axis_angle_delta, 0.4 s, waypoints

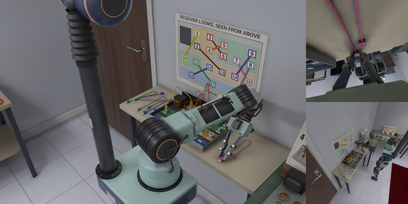R 469 59 26, -71 0 -70, 0 -100 0, 18. Base. Camera -393 -520 991, 52 65 -55, 75 -66 -6

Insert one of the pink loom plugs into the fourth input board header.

position: 0.0 0.0 1.4; rotation: 0.48 -0.85 -0.22 0.1; gripper: 0.0
base: 0.0 0.0 0.0
